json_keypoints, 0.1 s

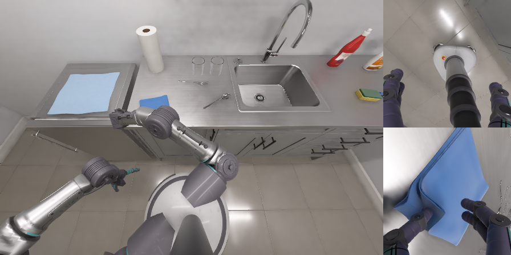R 469 -147 40, 29 -65 -71, 29 -65 71, 29, tips 0 -21 96, 8 20 97, -8 20 97. L 250 89 52, 0 0 -100, 0 -100 0, 83, tips 0 50 96, 8 -49 97, -8 -49 97. Camera 26 -46 593, 33 -34 -88, -71 -70 0
{"right": {"points": [434.7, -69.6, 124.7, 462.4, -131.3, 22.5, 476.4, -163.1, 57.4], "thumb": [0.0, -20.9, 96.4], "index": [7.6, 19.5, 97.1], "middle": [-7.6, 19.8, 96.9]}, "left": {"points": [249.6, 89.2, 172.4, 249.8, 37.6, 52.4, 249.7, 140.8, 52.5], "thumb": [0.0, 50.0, 96.0], "index": [7.6, -49.3, 96.7], "middle": [-7.6, -49.3, 96.7]}}

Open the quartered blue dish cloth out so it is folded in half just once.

{"right": {"points": [438.9, -75.2, 128.5, 462.4, -131.1, 22.0, 476.5, -165.4, 54.6], "thumb": [0.0, -21.1, 96.5], "index": [7.6, 19.2, 97.1], "middle": [-7.6, 19.5, 97.1]}}
